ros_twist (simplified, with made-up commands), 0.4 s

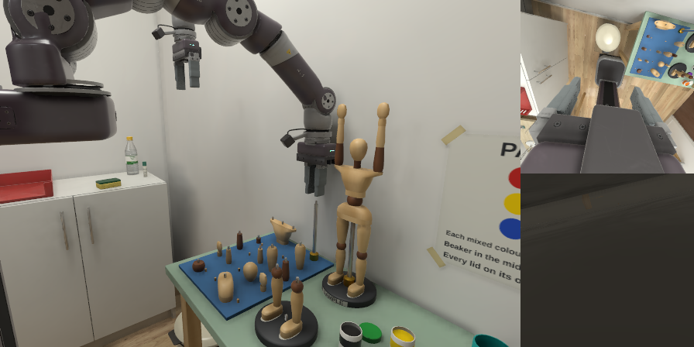R 565 -289 206, -1 0 -100, -2 -100 0, 21. L 402 104 490, 0 0 -100, 0 -100 0, 94. Base. Camera 24 -757 400, 60 77 -21, 79 -61 0

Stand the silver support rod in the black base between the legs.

right_twist: {linear: {x: 0.001, y: 0.001, z: -0.008}, angular: {x: -0.01, y: 0.00, z: 0.00}}
right_gripper: {position: 0.021}
left_twist: {linear: {x: -0.001, y: 0.000, z: 0.000}, angular: {x: 0.00, y: 0.00, z: 0.00}}
left_gripper: {position: 0.094}
cmd_vel: {linear: {x: 0.000, y: 0.000}, angular: {z: 0.000}}
